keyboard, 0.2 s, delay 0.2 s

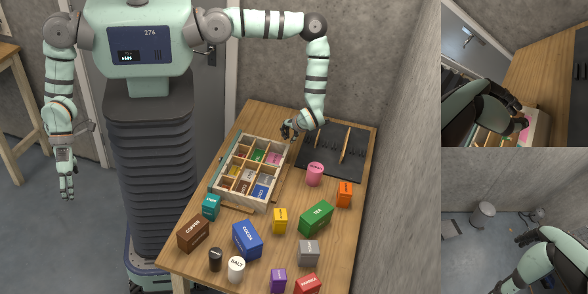R -407 872 794, 0 100 0, 8 0 -100, 81, tips 13 -10 103, 18 89 104, 3 90 105. L 266 1038 1178, -2 100 1, 53 2 -85, 14, tips 13 -26 105, 17 -52 105, 4 -52 105. Base. Camera 1136, 0 68 74, 100 -1 0

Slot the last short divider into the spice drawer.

L> d38 f1 w25 q12 x1
